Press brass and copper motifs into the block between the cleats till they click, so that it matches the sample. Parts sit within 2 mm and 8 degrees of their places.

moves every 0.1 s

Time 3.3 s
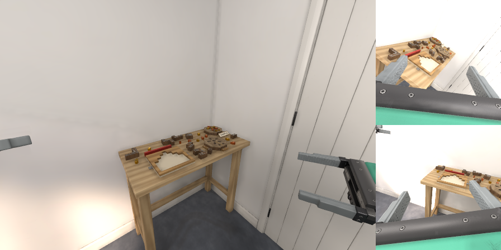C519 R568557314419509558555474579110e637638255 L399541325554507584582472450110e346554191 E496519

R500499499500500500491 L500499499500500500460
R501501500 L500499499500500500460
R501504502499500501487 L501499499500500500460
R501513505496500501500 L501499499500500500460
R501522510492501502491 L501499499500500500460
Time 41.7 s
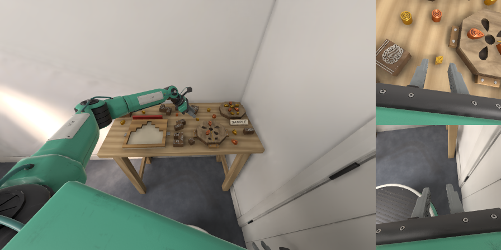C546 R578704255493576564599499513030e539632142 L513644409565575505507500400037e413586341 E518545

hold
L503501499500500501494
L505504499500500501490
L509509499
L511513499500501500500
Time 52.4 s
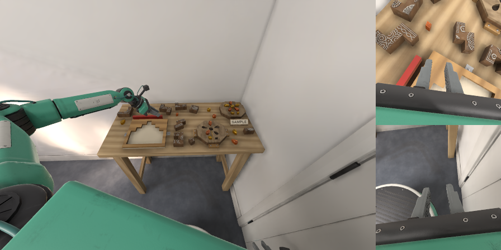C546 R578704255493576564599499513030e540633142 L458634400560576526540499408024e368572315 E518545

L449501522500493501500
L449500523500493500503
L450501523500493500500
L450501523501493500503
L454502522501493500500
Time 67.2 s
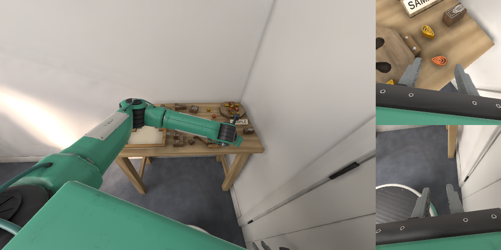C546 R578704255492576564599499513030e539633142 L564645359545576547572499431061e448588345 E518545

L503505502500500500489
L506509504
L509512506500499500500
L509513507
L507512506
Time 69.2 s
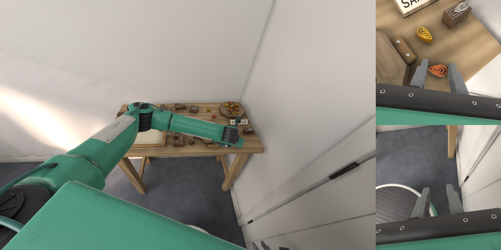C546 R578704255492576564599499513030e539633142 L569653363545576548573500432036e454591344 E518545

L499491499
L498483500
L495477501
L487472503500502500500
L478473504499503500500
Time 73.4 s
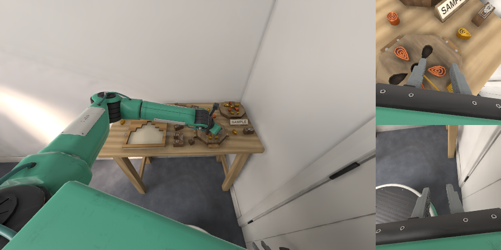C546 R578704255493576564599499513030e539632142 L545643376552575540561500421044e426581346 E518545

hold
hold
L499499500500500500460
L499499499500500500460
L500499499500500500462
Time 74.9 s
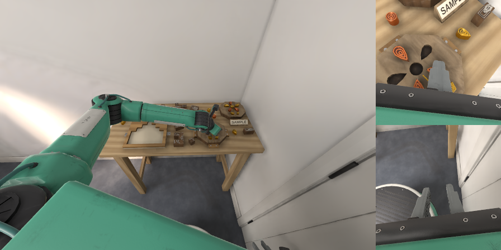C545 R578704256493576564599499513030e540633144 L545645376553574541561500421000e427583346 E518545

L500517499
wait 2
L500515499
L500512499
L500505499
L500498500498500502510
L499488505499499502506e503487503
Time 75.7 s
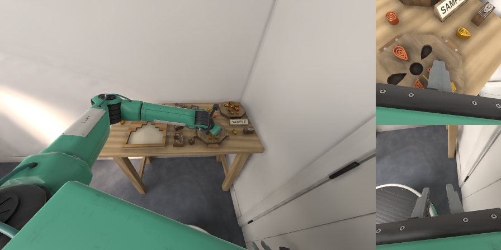C546 R578704255492576564599499513030e539633143 L545644376552575540561500421002e426583345 E518545

L497480512500497501507
L495477522500496500500
L492482532500494500510
L490487542500492500500
L489493548500491499508e506494502
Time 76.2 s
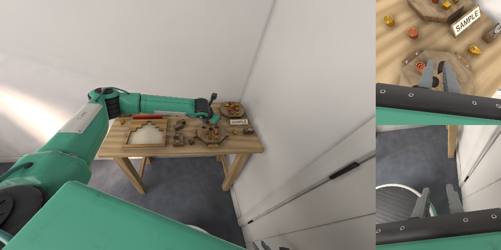C546 R578704255493576564599499513030e539632142 L543636387549576544567500426017e426577346 E518545

L488497553501491499500e508495502
L487500553501491500509
L488503551501490500500
L491505548501490500508
L495509541501491500500
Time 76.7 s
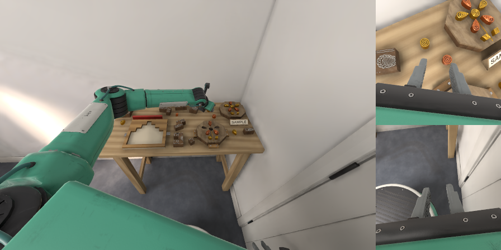C546 R578704255493576564599499513030e539632142 L536637416540575552579500439042e432577347 E518545

L498511534501491500506
L501513525501492499500
L504513517501493499500
L504510509501495500500
L503506505501497500500
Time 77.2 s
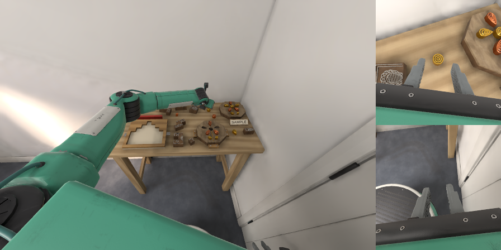C546 R578704255493576564599499513030e539632142 L537644429534575557587500450048e443581347 E518545

L501502502
hold
hold
hold
hold
L501502501500499500495
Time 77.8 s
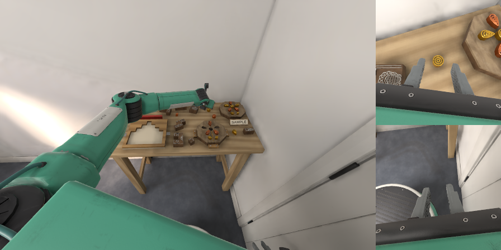C546 R578704255492576564599499513030e539632142 L537645430533574558587500451048e444582347 E518545

L502506503500499500490
L505510505
L505513508
L506513509
L505511509
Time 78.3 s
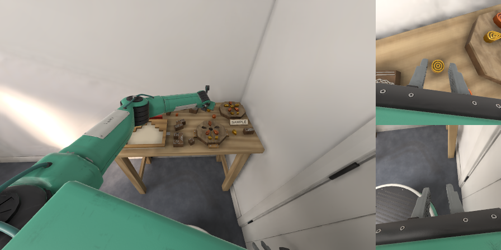C546 R578704255493576564599499513030e539632142 L540651434533575558588500452038e451585346 E518545

L504507506
L502505503
L501501501
hold
hold
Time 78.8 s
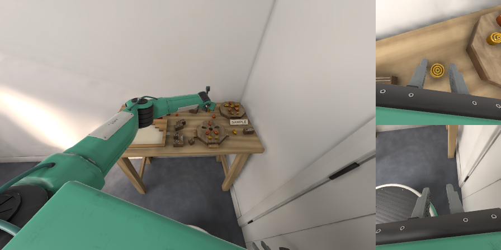C546 R578704255492576564599499513030e539632142 L541653435532575558588500452038e455587345 E518545

L500499499501500500483
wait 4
L499499499500500500495
hold
hold
L499494499
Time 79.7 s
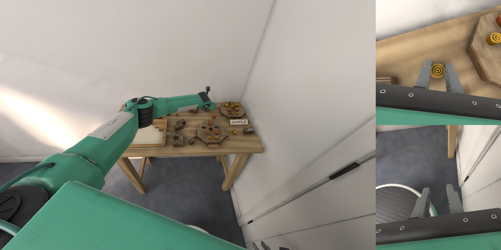C546 R578705255492576564599499513030e539632142 L541653435533574559588500452025e455587345 E518545

L499488498
L500479496e494486504
L499474491500498500500
L499471482500496500500
L498472472499494500500
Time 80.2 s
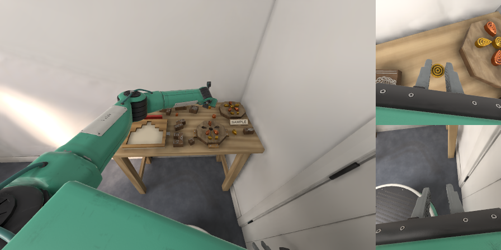C546 R578704255492576564599499513030e539632142 L541642430530574560589500455025e449580347 E518545

L497477461500491500500
L497484452500489500500
L497491446500488500500
L497495444500488500500
L497500444500487500500e499501500
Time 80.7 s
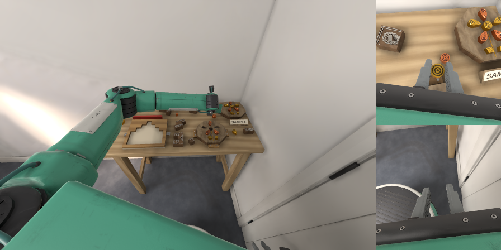C546 R578704255492576564599499513030e539632142 L539636405518574565596500473025e440577348 E518545

L497502446500487500500
L497504451500487501500
L497506456499488501500
L498507463499489500500
L498507469500490500500
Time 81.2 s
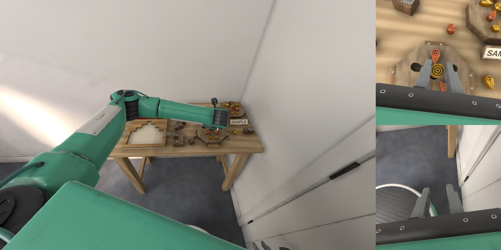C546 R578704255492576564599499513030e539632142 L537638383504574567600500494025e443580347 E518545

L498505477500492500500
L499503484500494500500
L499501492
hold
hold
L499500502
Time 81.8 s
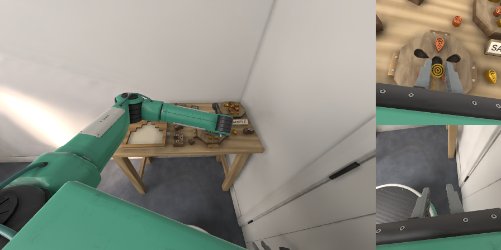C546 R578704255492576564599499513030e539632142 L537640377499574567600500501025e446583347 E518545

L499500506
L499501511
L499503514
L499505512e502499500
L499506508501500500500
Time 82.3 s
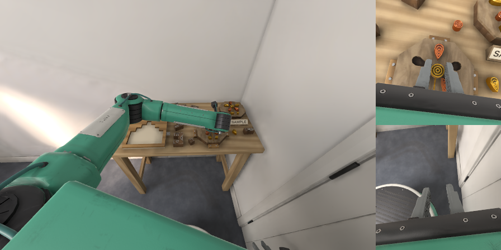C546 R578704255492576564599499513030e539632142 L537642383499575567600500501025e446583347 E518545

L499506503
L499507500
L500506500
L500506499
L500504499
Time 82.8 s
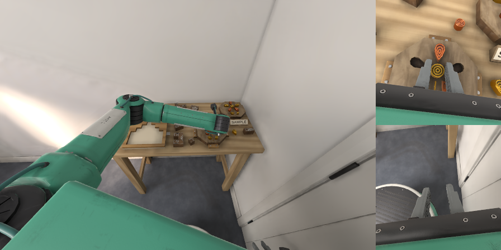C546 R578704255492576564599499513030e539633142 L537645384499574567600500501025e447585346 E518545

L500503499
hold
hold
L499500499500500500510
L499500499500500500508
hold
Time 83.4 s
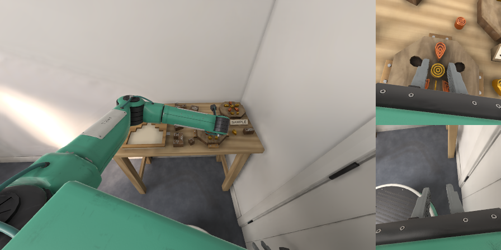C546 R578705255492576564599499513030e539633142 L537647384499574567600500501033e447585346 E518545

hold
L500497499
L500494499
L500491499
L499491499
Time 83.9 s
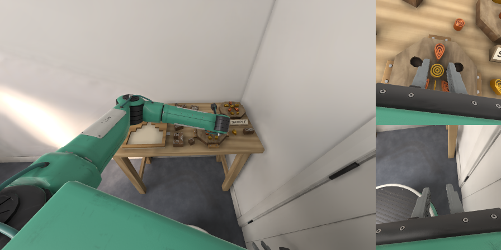C546 R578704255492576564599499513030e539633142 L537645384499574567600500501033e446584346 E518545

L499493499
hold
hold
L500499500500500500467
hold
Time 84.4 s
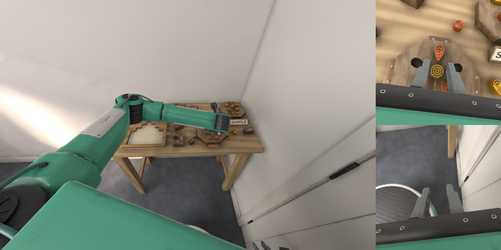C546 R578705255492576564599499513030e539633142 L537644384499574567600500501020e446584346 E518545

hold
hold
L499499499
L499501499
L499504499
L500507499
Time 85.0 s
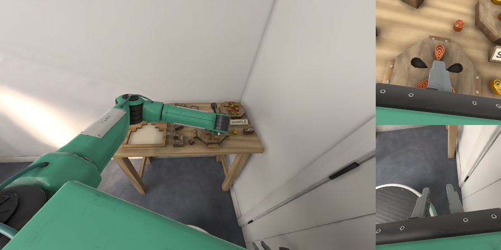C546 R578705255492576564599499513030e539633142 L537644384499574567600500501000e446584346 E518545

L500509499
L500512499
L500515499
L500517499
L500518499
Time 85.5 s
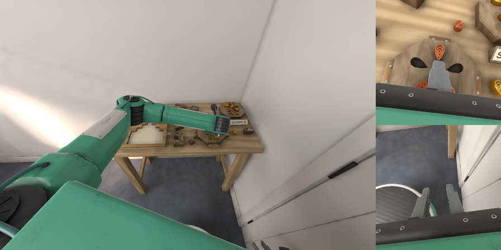C545 R578705256493576565599499513030e540633144 L537645385499572569600499502000e447585347 E518545

hold
hold
L500513499
L500509499
L501501499
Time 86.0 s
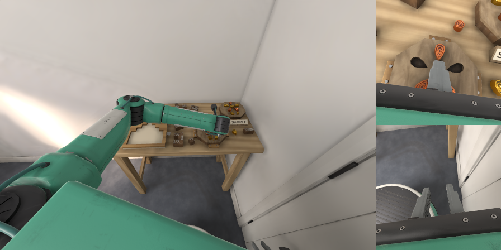C545 R578705256493576564599499513030e540633143 L537645385499572569600500502000e447585347 E518545

L503493498497500500510
L511484495498500500507
L520478492499499500505e520489501
L532482487500498500500e533490499
L541489484500498500511
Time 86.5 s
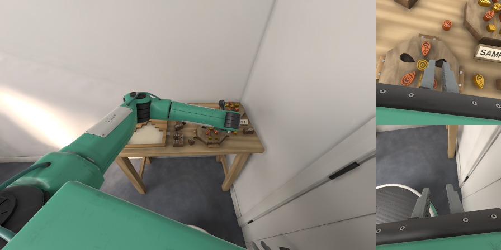C546 R578704255493576564599499513030e539632142 L547638380497574567600500504023e455581346 E518545

L549496483500497500500
L551500482500497500510
L547504485500497500500
L539506490500497499507
L528509496500497499500
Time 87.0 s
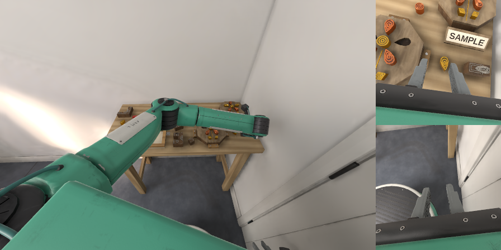C546 R578704255492576564599499513030e539632143 L570640373494575566600500509040e480584339 E518545

L518511501500498499504
L507510505
L501508506500499500500
L498505504
hold
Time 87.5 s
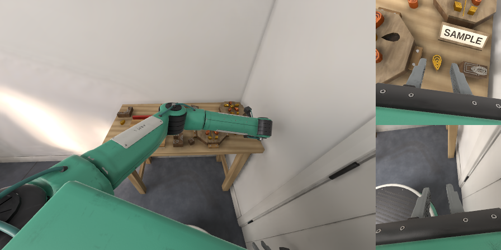C546 R578704255492576564599499513030e539632142 L573645376492575565599501512044e486586335 E518545

L499499500
hold
L499499500500500499493
L498502501
L498506504501501500490
L497510508501502500500
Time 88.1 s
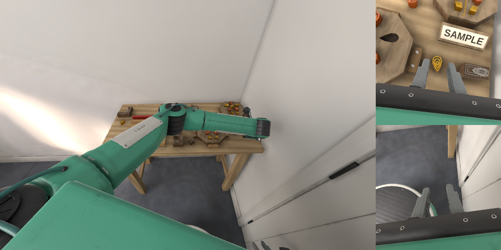C546 R578704255492576564599499513030e539632142 L573646377493575566599500511033e486587335 E518545

L497513510
L496513511500501500500
L498512510
L498508508
L499505504
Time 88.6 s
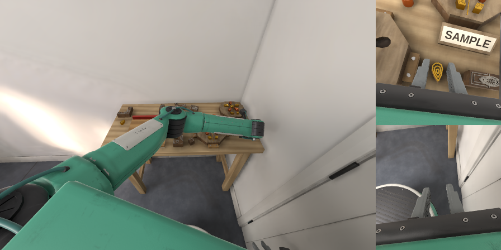C546 R578704255492576564599499513030e539632142 L572652382494575566600500509033e486590335 E518545

L499502502
L499500500
hold
L499499499500500499483
L499499499
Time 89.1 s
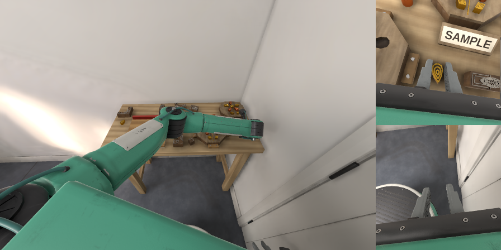C546 R578704255492576564599499513030e539632142 L572653382494575566600500509022e486590335 E518545

hold
hold
hold
L499499500500500500495
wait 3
L499494499
L499488499
L498480500500501500500
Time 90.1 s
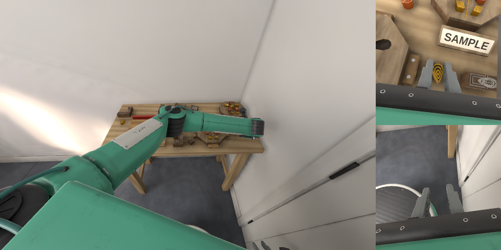C546 R578704255492576564599499513030e539632142 L572651382494575566600500509020e485589335 E518545

L496476500500503500500
L494475500500506500500
L491477501500510500500
L488482502500514500500
L486487503500517500500
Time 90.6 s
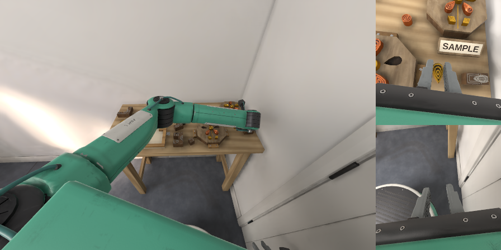C546 R578704255492576564599499513030e539632142 L569639383506575566600500492020e476583341 E518545

L485491502500519500500
L484492502499519500500
L483494502499519500500
L483496501500520500500
L483498501500520500500e463492506
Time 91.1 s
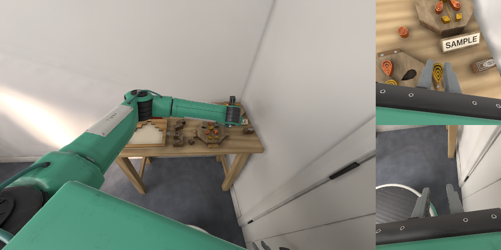C546 R578704255492576564599499513030e539632142 L562637385526575561592500462020e456579346 E518545

L483499501500519500500
L483500501499519500500
L483501501499520500500
L484500501500520500500
L485501500500519500500
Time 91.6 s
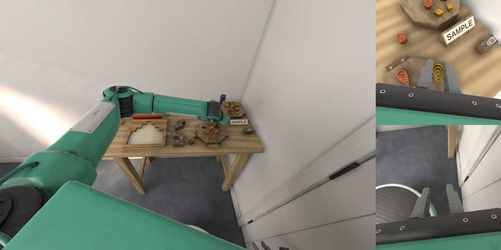C546 R578704255492576564599499513030e539632142 L553637386547575547571500429020e438576348 E518545

L487502499500519500500
L488502499499520500500e479490499
L489502499499520500500e482488499
L489502499500520500500e485489499
L489503498500520500500e489495499
